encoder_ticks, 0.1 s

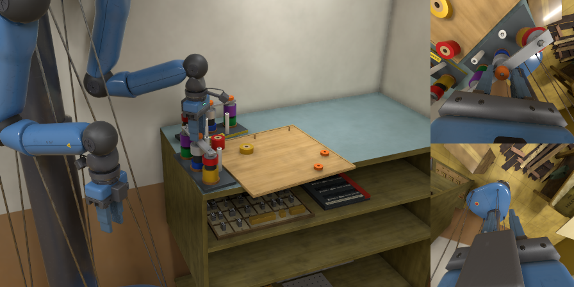R joints 9 -31 135 0 -104 0, 239 -239 124, 0 0 -100, -15 -99 0, 30. L joints 8 -25 134 0 -109 167, 269 243 138, 0 0 -100, -8 -100 0, 38. Torso joints 834. Base. Camera 790 -1033 808, -30 84 -46, 94 33 -1
2145,1692,3583,2049,869,2049,30,2143,1760,3574,2048,810,3948,38,834,0,0,2048

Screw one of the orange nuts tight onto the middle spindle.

2145,1692,3583,2049,869,2049,30,2143,1760,3574,2048,810,3946,18,834,0,0,2048
